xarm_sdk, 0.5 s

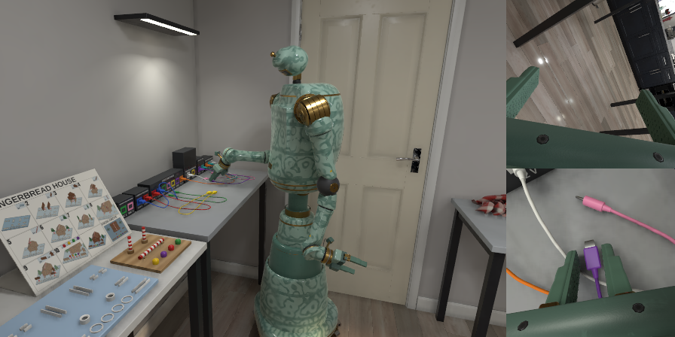R 393 -441 885, 49 -42 -77, -66 -75 -1, 26. L -166 320 691, -90 31 -32, -2 69 72, 110. Base. Camera 481 1393 1437, -17 -95 -26, -98 18 1
right.set_servo_cartesian([393.4, -441.4, 884.9, -179.6, -39.8, -41.5])
right.set_gripper_position(199)
left.set_servo_cartesian([-165.8, 320.4, 691.0, 113.8, -38.1, -124.2])
left.set_gripper_position(850)
base.move(0.0, 0.0, 0.0)

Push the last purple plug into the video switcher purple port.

right.set_servo_cartesian([392.9, -441.6, 879.8, -179.6, -39.9, -41.4])
right.set_gripper_position(0)
left.set_servo_cartesian([-165.8, 320.3, 691.1, 113.8, -38.0, -124.2])
base.move(0.1, 0.0, 0.0)
